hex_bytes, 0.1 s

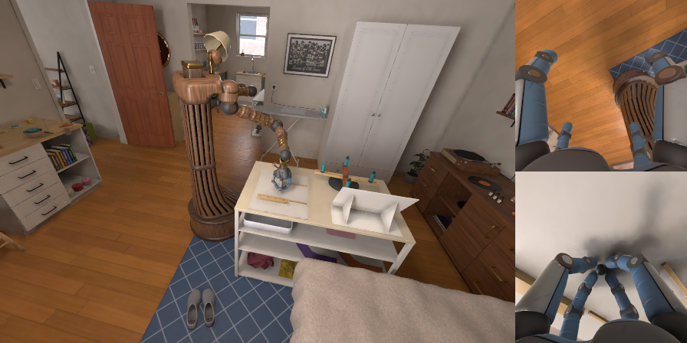R 232 964 1333, 0 100 0, 98 0 -20, 28, tips 0 -23 179, 24 0 179, 0 24 179, -24 0 179. L -406 712 2456, 0 100 0, 99 0 14, 195, tips 0 110 179, 110 0 179, 0 -110 179, -110 0 179. Base. Camera 1790, 3 53 85, 100 -6 0

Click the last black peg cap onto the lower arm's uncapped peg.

800800800800800800E6F8008118017EC8008018007F080180E800801800800800800800800000800800800800800800800800800800800800800800800
